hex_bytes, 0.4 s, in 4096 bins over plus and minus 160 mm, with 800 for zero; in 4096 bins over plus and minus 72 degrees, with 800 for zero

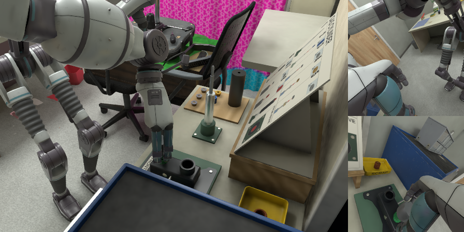R -37 522 538, -1 100 1, 12 1 -99, 63, tips 21 16 153, 30 100 154, 5 100 154. L -140 358 791, 0 100 0, 87 0 48, 57, tips 21 -19 153, 30 -97 155, 6 -97 154. Base. Camera 637, -1 62 78, 100 1 0

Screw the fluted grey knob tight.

8088037FD7FE7FD2C18537FE8238008007E78008007E7800800800800800800800852800800800800800800800800800800800800
